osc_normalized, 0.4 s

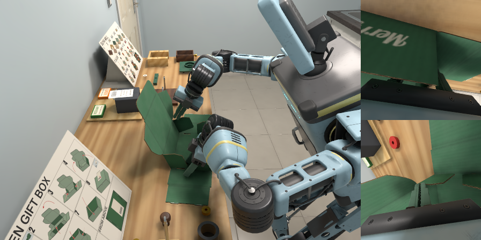R 551 -172 91, 50 -6 -87, -86 12 -50, 3. L 514 55 18, 49 -7 -87, 13 99 0, 59. Base. Camera 521 814 729, 1 -83 -56, -100 1 -4

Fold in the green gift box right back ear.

[-0.225, 0.036, -0.056, 0.001, -0.007, 0.000, 0.87, 0.024, -0.003, 0.092, -0.011, -0.098, 0.003, 0.31, 0.000, 0.000, 0.000]
